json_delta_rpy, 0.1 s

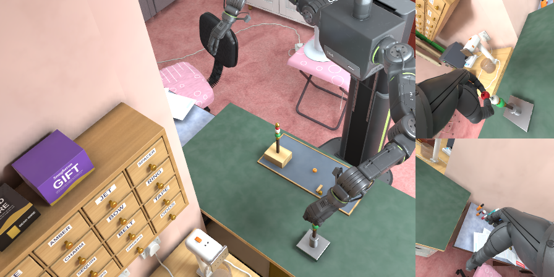R 456 -349 316, 0 0 -100, 100 0 0, 81, tips 13 -10 103, 18 89 104, 3 90 105, -11 90 102, -24 88 86. L 651 446 206, 0 0 -100, -96 30 0, 5, tips 15 -26 90, 15 -50 91, 6 -37 54, -8 -35 48, -18 -34 44. Base. Camera 1162 920 1433, -26 -60 -76, -83 53 -14

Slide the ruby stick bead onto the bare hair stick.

{"left": {"position": {"x": 0.7, "y": -0.1, "z": -5.6}, "grip": 0.00}}
